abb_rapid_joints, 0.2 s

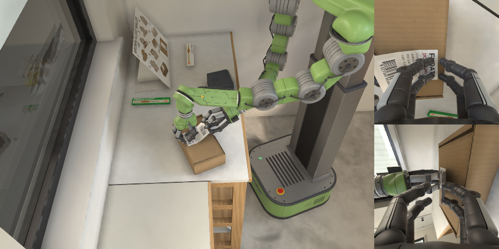R joints -45 -21 32 92 107 61 42, 542 27 121, 96 2 -29, -29 0 -96, 21, tips 19 -18 146, 18 19 147, -18 18 146, -18 -18 146. L joints -18 33 36 33 40 -121 -120, 645 26 89, 8 0 -100, 100 2 8, 9, tips 18 12 146, 18 -13 147, -18 -13 147, -18 12 146. Torso joints 711. Base. Camera 869 951 1302, -16 -62 -76, -94 34 -8
T_ROB_R: MoveAbsJ [-44.9,-21.3,31.8,92.3,107.2,61.2,41.6], vmax, fine, tool0;
T_ROB_R: g_MoveTo 20.6;
T_ROB_R: Set_thumb [18.5,-18.1,146.3];
T_ROB_R: Set_index [18.4,18.5,146.6];
T_ROB_R: Set_middle [-18.4,18.3,146.3];
T_ROB_R: Set_ring [-18.4,-18.3,146.4];
T_ROB_L: MoveAbsJ [-17.5,33.5,35.7,33.2,40.0,-120.9,-120.4], vmax, fine, tool0;
T_ROB_L: g_MoveTo 8.9;
T_ROB_L: Set_thumb [18.3,12.2,146.3];
T_ROB_L: Set_index [18.4,-12.7,146.7];
T_ROB_L: Set_middle [-18.4,-12.5,146.8];
T_ROB_L: Set_ring [-18.4,11.8,146.2];
Set_torso [711.5];
Set_base [0.0,0.0,0.0];

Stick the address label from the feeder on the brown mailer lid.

T_ROB_R: MoveAbsJ [-45.5,-21.9,31.8,93.0,106.6,61.8,42.0], vmax, fine, tool0;
T_ROB_R: Set_thumb [18.5,-18.2,146.3];
T_ROB_R: Set_index [18.4,18.5,146.1];
T_ROB_R: Set_middle [-18.4,18.2,146.2];
T_ROB_R: Set_ring [-18.4,-18.4,146.4];
T_ROB_L: MoveAbsJ [-17.5,33.4,35.5,33.2,40.0,-120.8,-120.5], vmax, fine, tool0;
T_ROB_L: g_MoveTo 13.8;
T_ROB_L: Set_thumb [18.4,11.6,146.4];
T_ROB_L: Set_index [18.4,-17.5,148.4];
T_ROB_L: Set_middle [-18.4,-16.9,148.4];
T_ROB_L: Set_ring [-18.4,11.5,146.0];
Set_base [0.0,0.1,0.0];
